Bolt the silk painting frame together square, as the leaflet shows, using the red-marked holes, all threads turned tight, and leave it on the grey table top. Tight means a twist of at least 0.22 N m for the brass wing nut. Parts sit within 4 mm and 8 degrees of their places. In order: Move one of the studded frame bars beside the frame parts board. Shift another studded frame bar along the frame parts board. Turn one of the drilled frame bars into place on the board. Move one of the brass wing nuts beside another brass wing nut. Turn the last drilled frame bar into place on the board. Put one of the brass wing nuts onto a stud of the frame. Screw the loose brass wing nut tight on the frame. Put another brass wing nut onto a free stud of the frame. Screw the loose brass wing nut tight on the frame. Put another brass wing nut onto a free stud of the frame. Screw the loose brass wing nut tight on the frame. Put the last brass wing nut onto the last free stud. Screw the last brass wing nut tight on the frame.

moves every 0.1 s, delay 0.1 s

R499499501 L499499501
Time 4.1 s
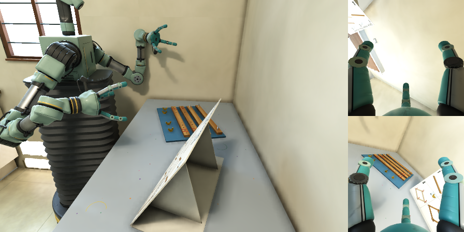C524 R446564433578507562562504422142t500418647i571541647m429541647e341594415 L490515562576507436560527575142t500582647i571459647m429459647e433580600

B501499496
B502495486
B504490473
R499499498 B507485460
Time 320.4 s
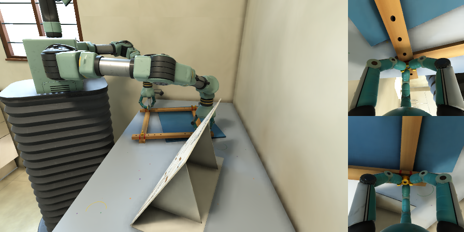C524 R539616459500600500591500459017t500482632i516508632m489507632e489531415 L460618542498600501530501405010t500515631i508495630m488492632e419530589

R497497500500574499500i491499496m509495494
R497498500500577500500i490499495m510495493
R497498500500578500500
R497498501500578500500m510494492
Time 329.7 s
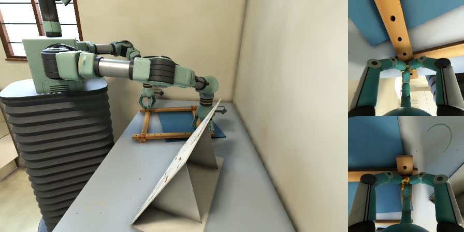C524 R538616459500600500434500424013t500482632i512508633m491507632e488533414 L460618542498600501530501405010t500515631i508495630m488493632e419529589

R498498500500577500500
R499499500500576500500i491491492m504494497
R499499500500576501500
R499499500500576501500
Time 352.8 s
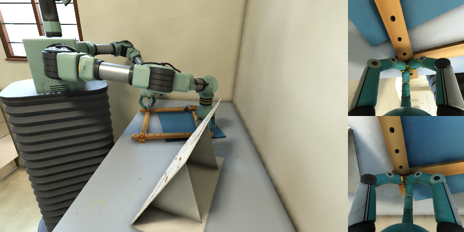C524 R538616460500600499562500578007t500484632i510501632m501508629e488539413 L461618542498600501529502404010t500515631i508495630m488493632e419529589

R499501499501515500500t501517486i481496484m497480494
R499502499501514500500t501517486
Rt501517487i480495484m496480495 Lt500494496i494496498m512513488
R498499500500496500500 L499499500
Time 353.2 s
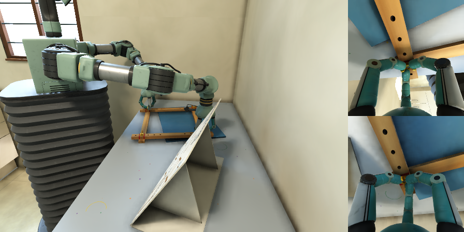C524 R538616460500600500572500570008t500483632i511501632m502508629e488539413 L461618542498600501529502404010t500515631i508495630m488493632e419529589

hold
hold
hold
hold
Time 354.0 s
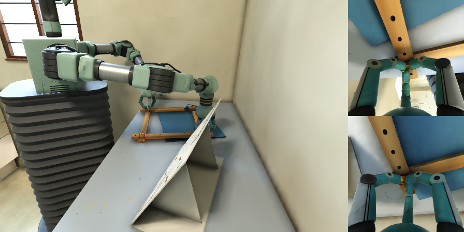C524 R538616460500600500572500569008t500483632i511501632m502507629e488539413 L461618542498600501529502404010t500515631i508495630m488493632e419529589

R498498500500497500500
hold
hold
hold
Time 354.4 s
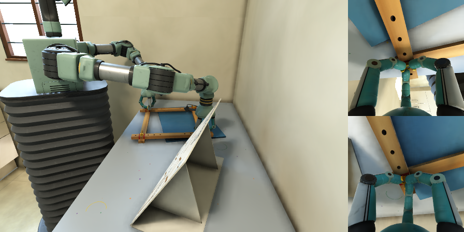C524 R538616460500600499571501571007t500483632i510501631m501507629e488539413 L461618542498600501529502404010t500515631i508495630m488493632e419529589

hold
R499499500501504500500
R499500500501507500500
R499501499501510499500t501517487i481496485m497481495
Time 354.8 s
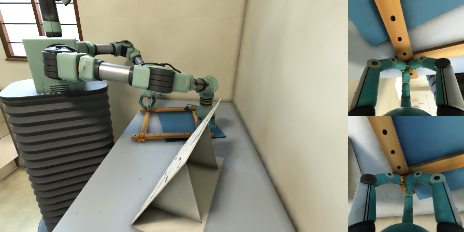C524 R538616460500600499572501570007t500483632i511501631m501507629e488539413 L461618542498600501529502404010t500515631i508495630m488493632e419529589

R499502499501510499500t501517486i481496484
R499502500501508500500
R499502500
R499499500500498500500 L499499500
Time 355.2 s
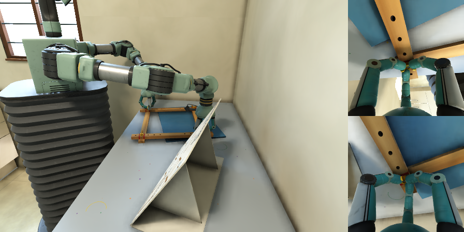C524 R539616460500600500577500564008t500483632i511501632m502507629e488540413 L461618542498600501529502404010t500515631i508495630m488493632e419529589

hold
Rt501517486i480495483
Rt501517487m496481496
hold
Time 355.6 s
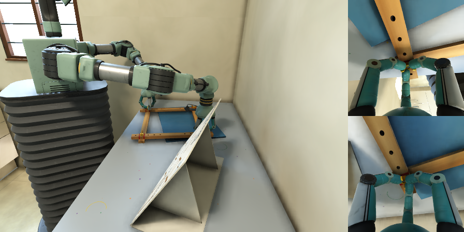C524 R538616460500600499575500567008t500483632i511501631m502507629e488539413 L461618542498600501529502404010t500515631i508495630m488493632e419529589

R498498500501498500500t501509494i489497492m500493498
R498498500501491500500t500500499i499500500m501500500
R498498500502484500500t500498500i501501500m499501500
R498498500501482500500t500497500i503502500m497501500
R498497499501483500500t500496501i503503500m496501500
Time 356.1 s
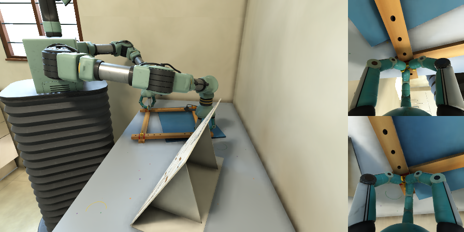C524 R538616460500600500569500573009t500482632i512501632m501508629e488539413 L461618542498600501529502404010t500515631i508495630m488493632e419529589

R498497500500487500500t500493500i507506500m488504501
R498497499t500487501i512511501m476510503
R497497499500496500500t500491500m473511502
Rt500496501i507507501m475509502
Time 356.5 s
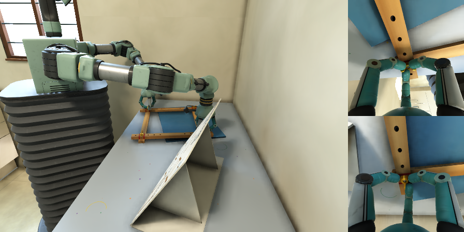C524 R538615460500600500555500583031t500472633i520509632m487515631e488539412 L461618542498600501529502404010t500515631i508495630m488493632e419529589

R498497499i503504500m488500501
R498496499t500501500m499496501
R498494499m505495501
R498489499
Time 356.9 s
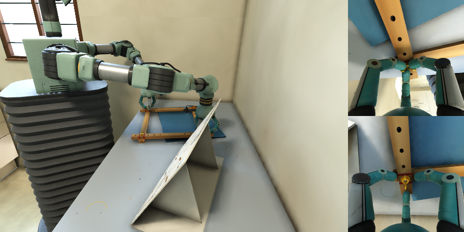C524 R538615459500600501555500584045t500470633i525514633m471517632e488538411 L461618542498600501529502404010t500515631i508495630m488493632e419529589

R498484500
R498479500
R498475500
R499477500
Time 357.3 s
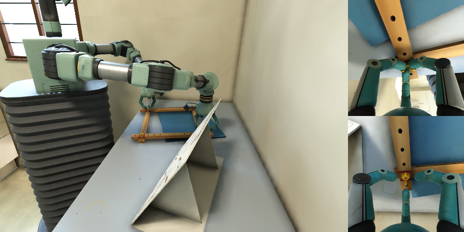C524 R538611459500600501555500584043t500471633i525514632m475515633e488536411 L461618542498600501529502404010t500515631i508495630m488493632e419529589

R499484500
hold
hold
hold
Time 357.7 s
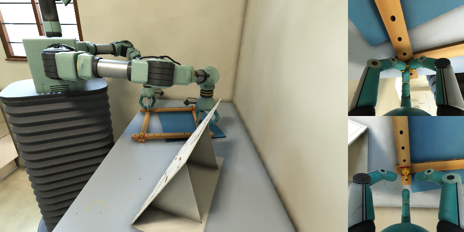C524 R538605459500600501555500584042t500471633i525514632m475514633e488533410 L461618542498600501529502404010t500515631i508495630m488493632e419529589

hold
R492489504500500499500 L499499500499500499500t500497498i497498499m506507494
R487480507499497498500 L499498500499500498500t500501500i499500500m501500500
R481475509500485495500 L498498500t500502500i501499500m499499500
R477477508500472493500 Lt500503500i503498500m497499500
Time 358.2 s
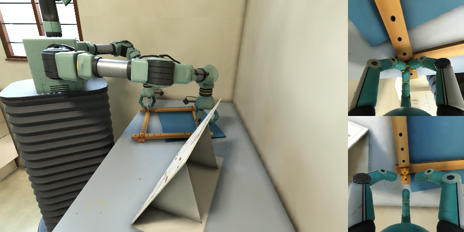C524 R536602460501600500553499585042t500471633i525514632m475514633e487530408 L461618542499600500529501404010t500516631i508495631m488492632e418529589

R474480507500461490500 L497498499t500504500i504498500m496498500
R473481507500456489500 Lt500508501i510494501m493496500
R472482507499455488500 L497497498t500517502i517491501m487493500
R472482507497455488500 L497495499t500519503i515492502
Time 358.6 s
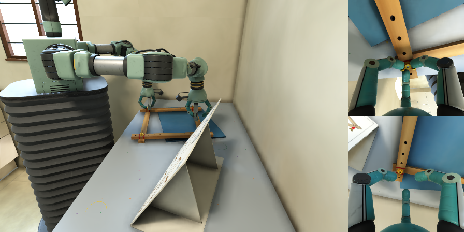C524 R529596463510599502519496598042t500471633i525514632m475514633e486526402 L460618542500600500529500404019t500520631i512493631m484490632e418529590

R471482508495455487500 L497484500t500510501i511494501
R472482508494456487500 L498472500500500499500t500500501i505497501
R475485507495461488500e495485489 L497459498500500495500t500496499
R479487506496467490500 L496451494501500491500
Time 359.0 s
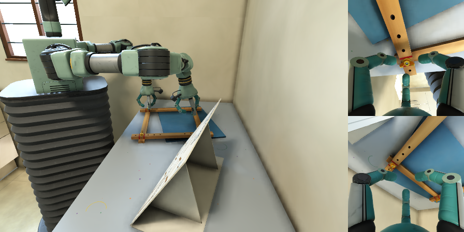C524 R521591465523597507468501595042t500471633i525514632m475514633e484522395 L460614541500600500529500404049t500535634i527485632m473485632e417527590

R485491503497479493500 L494447490502500484500
L492447487502500480500
L492452487502500479500
R498498501500499500500 L493460488502500481500
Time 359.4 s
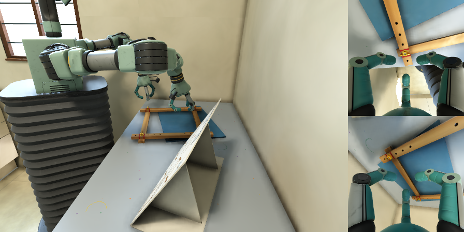C524 R516588466529595510442509581042t500471633i525514632m475514633e483518393 L459598539515599502529498404048t500533633i527484633m473484632e413516593

L495474492
L497486496500500494500
R499499500 L498495499500500498500
L499498500
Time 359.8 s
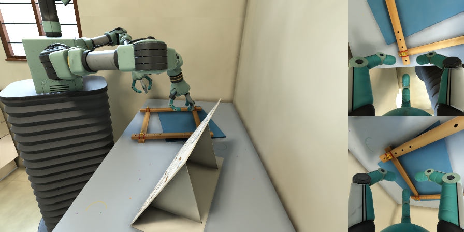C524 R516587467529595511441509581042t500471633i525514632m475514633e483518393 L458587536531595504528494404048t500532633i527484633m473484632e410511594

hold
hold
hold
hold
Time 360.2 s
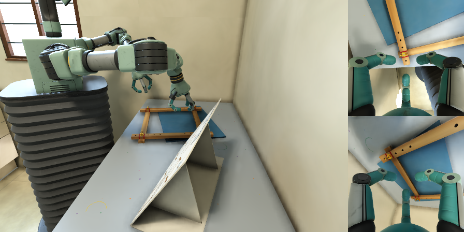C524 R516588467529595511441509581042t500471633i525514632m475514633e483518393 L458587536532595504528494404048t500532633i527484633m473484632e410510594

hold
hold
hold
hold
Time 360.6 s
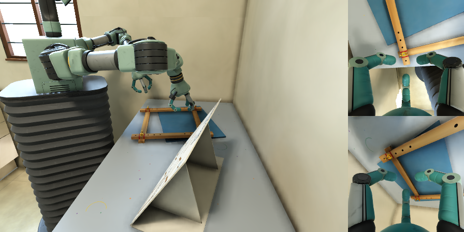C524 R516588467529595511442509581042t500471633i525514632m475514633e483518393 L458587536532595504528494404048t500532633i527484633m473484632e410510594

done
